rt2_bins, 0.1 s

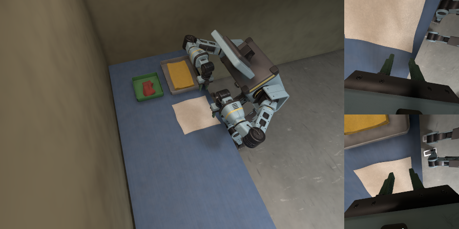R 381 -86 920, 7 0 -100, -100 4 -7, 40. L 389 168 919, 5 1 -100, -100 3 -5, 40. Base. Camera 909 865 2179, -15 -53 -83, -94 33 -4

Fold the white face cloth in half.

0 122 128 115 128 128 130 161 120 127 115 128 128 130 162 128 128 128
